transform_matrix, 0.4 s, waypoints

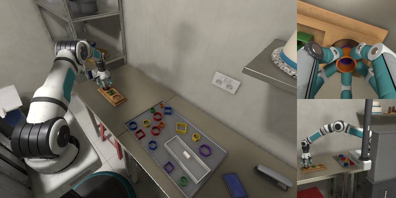R 497 543 853, 0 0 -100, 55 84 0, 27, tips 0 -22 146, 21 -7 146, 13 17 146, -13 17 146, -21 -7 146. Base. Camera 140 -377 1595, 49 54 -69, 76 -65 3
matrix: -0.835 0.550 0.002 0.497 0.550 0.835 -0.001 0.543 -0.002 0.000 -1.000 0.853; gripper: 0.027; thumb: 0.000 -0.022 0.146; index: 0.021 -0.007 0.146; middle: 0.013 0.017 0.146; ring: -0.013 0.017 0.146; little: -0.021 -0.007 0.146
base: 0.000 0.000 0.000

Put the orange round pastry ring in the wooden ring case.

matrix: -0.835 0.550 0.003 0.497 0.550 0.835 -0.001 0.543 -0.003 0.001 -1.000 0.844; gripper: 0.013; thumb: 0.000 -0.019 0.145; index: 0.014 -0.004 0.143; middle: 0.010 0.011 0.143; ring: -0.010 0.013 0.144; little: -0.014 -0.004 0.143
